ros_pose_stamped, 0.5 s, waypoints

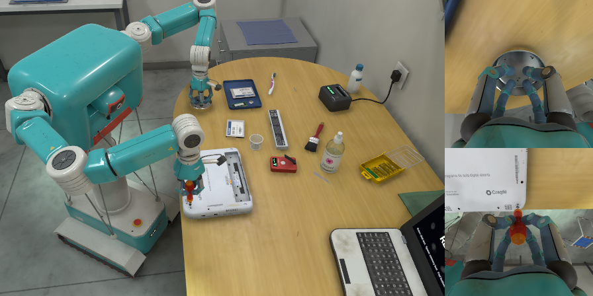R 570 -206 878, -1 -1 -100, -19 -98 2, 17, tips 0 -16 122, 14 0 122, 0 14 122, -16 0 122. L 333 292 775, 0 0 -100, 58 -82 0, 22, tips 0 17 123, 18 0 123, 0 -18 123, -18 0 123. Base. Camera 921 -764 1674, -30 65 -69, 90 44 3
right_pose: {position: {x: 0.5696, y: -0.2061, z: 0.8781}, orientation: {x: 0.995, y: -0.097, z: -0.004, w: 0.007}}
right_gripper: {position: 0.0170}
right_thumb: {thumb_x: 0.0000, thumb_y: -0.0159, thumb_z: 0.1217}
right_index: {index_x: 0.0141, index_y: 0.0000, index_z: 0.1222}
right_middle: {middle_x: 0.0000, middle_y: 0.0144, middle_z: 0.1221}
right_ring: {ring_x: -0.0164, ring_y: 0.0000, ring_z: 0.1221}
left_pose: {position: {x: 0.3326, y: 0.2923, z: 0.7751}, orientation: {x: -0.953, y: -0.302, z: 0.001, w: 0.001}}
left_gripper: {position: 0.0219}
left_thumb: {thumb_x: 0.0000, thumb_y: 0.0175, thumb_z: 0.1228}
left_index: {index_x: 0.0178, index_y: 0.0000, index_z: 0.1230}
left_middle: {middle_x: 0.0000, middle_y: -0.0179, middle_z: 0.1234}
left_ring: {ring_x: -0.0176, ring_y: 0.0000, ring_z: 0.1234}
base: {forward: 0.0000, left: 0.0000, turn_left: 0.000}

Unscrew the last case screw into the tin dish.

right_pose: {position: {x: 0.5700, y: -0.2048, z: 0.8716}, orientation: {x: 0.996, y: 0.091, z: -0.003, w: 0.008}}
right_gripper: {position: 0.0025}
right_thumb: {thumb_x: 0.0000, thumb_y: 0.0096, thumb_z: 0.1042}
right_index: {index_x: -0.0194, index_y: 0.0080, index_z: 0.0956}
right_middle: {middle_x: 0.0055, middle_y: -0.0236, middle_z: 0.0876}
right_ring: {ring_x: 0.0171, ring_y: 0.0085, ring_z: 0.0966}
left_pose: {position: {x: 0.3321, y: 0.2923, z: 0.7752}, orientation: {x: -0.953, y: -0.302, z: 0.001, w: 0.001}}
left_gripper: {position: 0.0218}
left_thumb: {thumb_x: 0.0000, thumb_y: 0.0170, thumb_z: 0.1228}
left_index: {index_x: 0.0179, index_y: 0.0000, index_z: 0.1230}
left_middle: {middle_x: 0.0000, middle_y: -0.0180, middle_z: 0.1234}
left_ring: {ring_x: -0.0177, ring_y: 0.0000, ring_z: 0.1233}
